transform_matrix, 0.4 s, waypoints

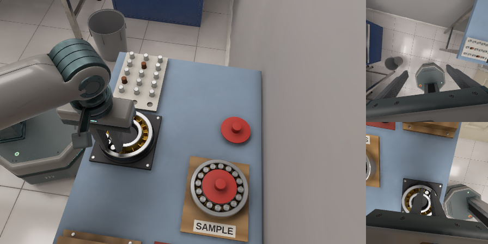R 436 -566 48, 0 0 -100, -93 36 0, 22. L 520 -14 252, 0 0 -100, 0 -100 0, 128. Camera 511 -854 620, 15 48 -87, 97 -23 4
right matrix: -0.356 -0.934 0.000 0.436 -0.934 0.356 0.001 -0.566 -0.001 0.000 -1.000 0.048; gripper: 0.022
left matrix: 1.000 0.001 -0.001 0.520 0.001 -1.000 0.002 -0.014 -0.001 -0.002 -1.000 0.252; gripper: 0.128

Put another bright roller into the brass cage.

right matrix: -0.356 -0.934 0.000 0.439 -0.934 0.356 0.001 -0.561 -0.001 0.001 -1.000 0.055
left matrix: 1.000 0.001 -0.001 0.520 0.001 -1.000 0.001 -0.014 -0.001 -0.001 -1.000 0.252
